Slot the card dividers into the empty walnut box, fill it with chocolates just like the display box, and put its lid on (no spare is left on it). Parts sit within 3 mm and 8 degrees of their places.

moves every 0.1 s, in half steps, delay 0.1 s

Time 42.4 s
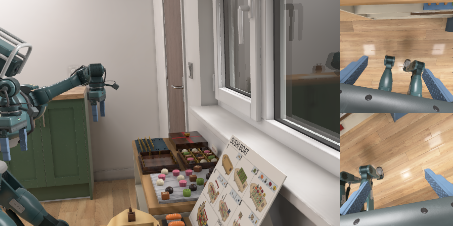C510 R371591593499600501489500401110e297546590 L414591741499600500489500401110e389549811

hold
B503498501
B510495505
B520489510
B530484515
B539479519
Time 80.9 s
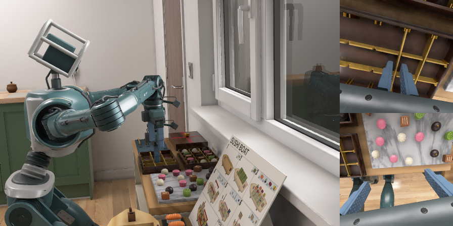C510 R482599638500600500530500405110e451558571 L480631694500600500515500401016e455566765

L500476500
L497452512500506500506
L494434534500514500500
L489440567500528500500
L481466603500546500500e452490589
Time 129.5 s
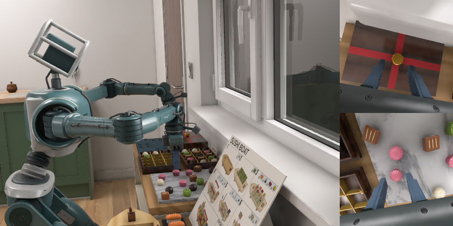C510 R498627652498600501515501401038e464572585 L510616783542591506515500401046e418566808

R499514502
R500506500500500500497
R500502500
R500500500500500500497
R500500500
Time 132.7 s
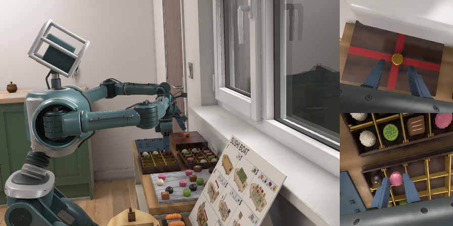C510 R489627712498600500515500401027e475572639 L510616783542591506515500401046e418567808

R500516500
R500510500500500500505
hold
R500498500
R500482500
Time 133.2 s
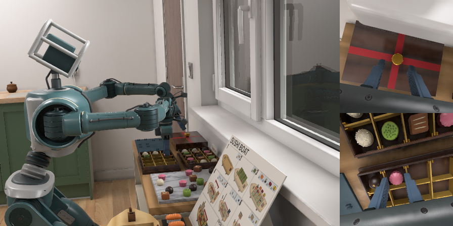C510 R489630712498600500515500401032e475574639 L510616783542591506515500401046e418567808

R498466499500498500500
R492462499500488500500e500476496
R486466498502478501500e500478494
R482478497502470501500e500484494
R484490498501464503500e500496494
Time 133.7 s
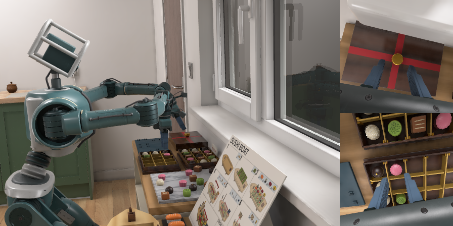C510 R486622712498600501529501404032e475569638 L510616783541591506515500401046e418567808

R484494498501462503500
R482498497503462503500
R480500496503462503500
R479498498501462503500
R479498498501462503500
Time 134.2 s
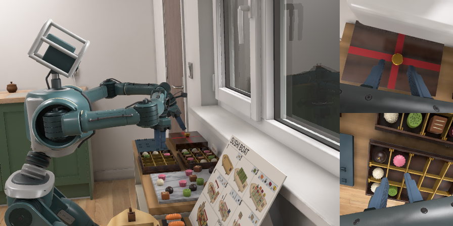C510 R482621711495600502558504419032e475570636 L510616783541591506515500401046e418567808

R480500496501462503500
R481500494502462501500
R480500496502462501500
R479500498503462503500
R479498498503462503500
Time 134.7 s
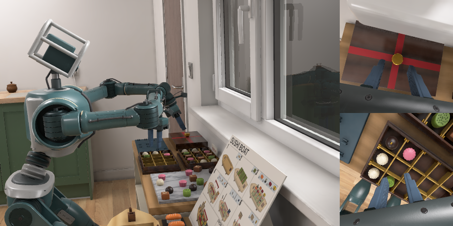C510 R476621710493600502583507445032e475571635 L510616783542591506515500401046e418567808

R480498496501462503500
R480498496501462503500
R479500498501462503500e500498500
R480500496501462503500e500498500
R482502497501462503500
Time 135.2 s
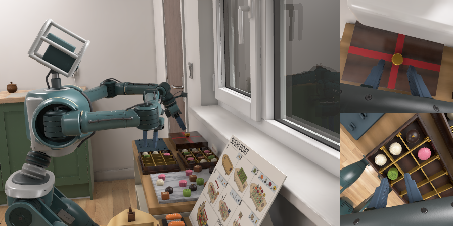C510 R470620709490599501598510482032e475572634 L510616783542591506515500401046e418566808

R486506496501466503500
R488512497502478501500
R490516498502488501500
R494512500
hold
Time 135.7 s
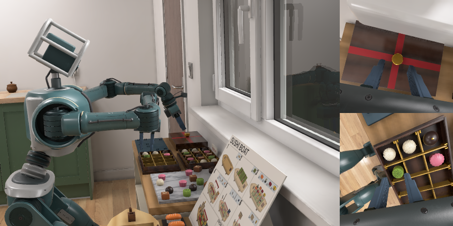C510 R467623709488599500599512500032e475574634 L510616783541591506515500401046e418566808

hold
hold
R502512501
R504524502
R502528501
R500522500
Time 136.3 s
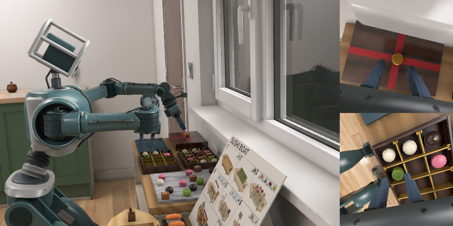C510 R468626709488599500599512500032e475577634 L510616783542591506515500401046e418566808

R500514500
R500508500
R498504499
R496502498
R496500500
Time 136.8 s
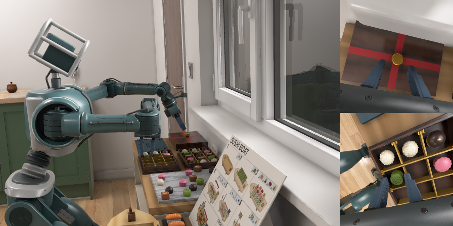C510 R467629709488599500599512500032e475578634 L510616783542591506515500401046e418566808

R496500500
hold
hold
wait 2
R500498500
R502492501
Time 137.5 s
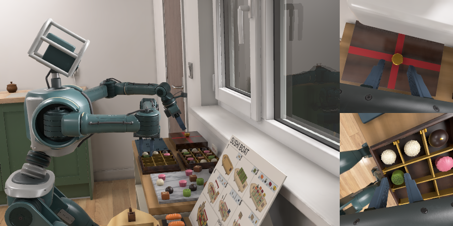C510 R466629709488599500599512500032e475578634 L510616783542591506515500401046e418566808

R502482501498502499500
R503470497499506497510
R520452484500512496500e502466484 Le501500498
R541444465498518495500
R563462442498522495500
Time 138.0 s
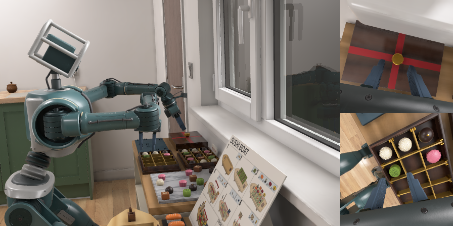C510 R471620705491600500599509492042e476571631 L510616783542591506515500401046e418566808

R582486428499522493500
R589500420499520493500
R590502418499520493500
R590502418499520493500e493494443
R589502420497520492500e491492449
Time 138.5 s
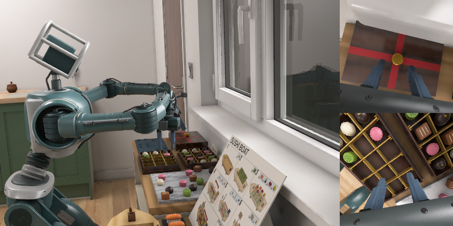C510 R494618684497600500596503472042e475570613 L510616783542591506515500401046e418566808

R592502419497520492500e491496455
R589504420499520493500e493500465
R581508425498520495500 Le500504500
R570516436498518495500
R544524462
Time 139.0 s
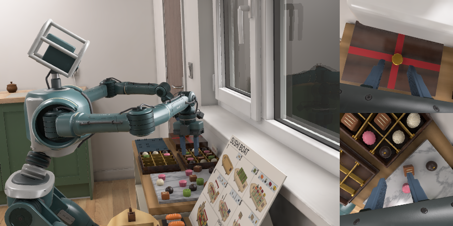C510 R517620664502600498589497455042e472572604 L510616783541591506515500401046e418566808

R520524484
R504518495
hold
hold
R499500502
hold
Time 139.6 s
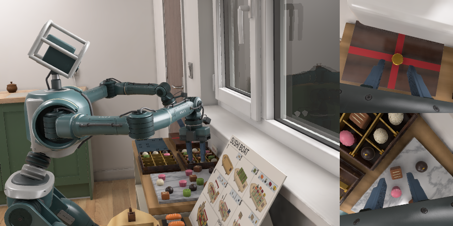C510 R519624661503600498589496454042e472573603 L510616783542591506515500401046e418566808

hold
R502516501501502498497e499498497
R503530499501504498496
R503532499
R501524498500502500497
R500514500
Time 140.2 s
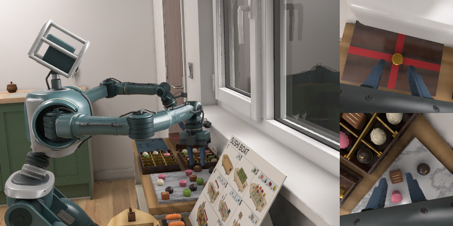C510 R519629661504600498588496453038e472574603 L510616783542591506515500401046e418566808

R500508500500500500497
hold
R500500500500500500497
hold
R500500500500500500497
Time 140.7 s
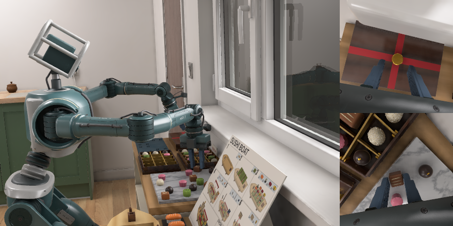C510 R519631661504600498588496452029e472575603 L510616783542591506515500401046e418566808

hold
R500500500500500500497
hold
R500498500
R500484500500504500500
R496464505500510500500
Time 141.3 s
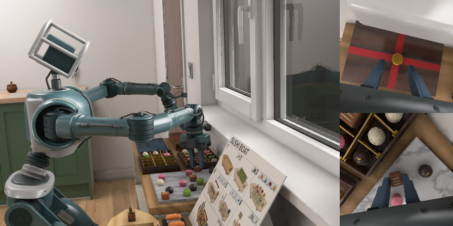C510 R519630661504600498588496452025e472575603 L510616783542591506515500401046e418566808

R480444522500526500500
R459436546502540501500
R440456572502548501500
R423486591501548503500e512490550
R415498599501548503500e511492561 Le500500500
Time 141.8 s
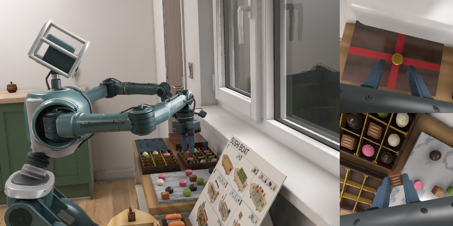C510 R507618676502600497565497424025e474570610 L510616783541591506515500401046e418565808

R413500600502548501500e509492567
R415500601502548501500
R417500600502548501500
R419506596501548503500
R429512583502542501500
